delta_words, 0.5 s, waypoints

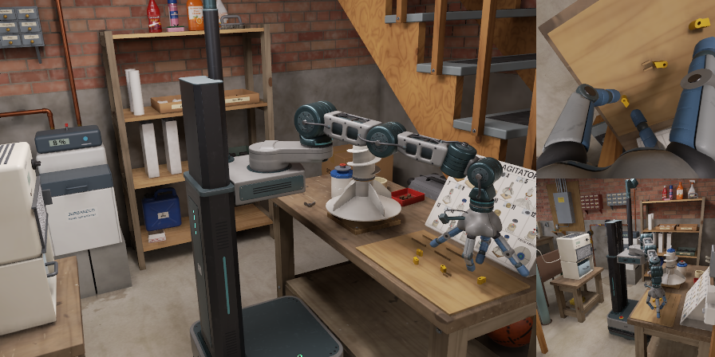R 547 645 1144, 0 100 0, 73 0 69, 33, tips 0 -26 157, 124 0 138, 0 26 158, -124 0 138. Base. Camera 712, -1 31 95, 100 5 0

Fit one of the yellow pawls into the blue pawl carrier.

R right 1 away 1 tipaway 0i500500500m500500500r500500500 B500500502
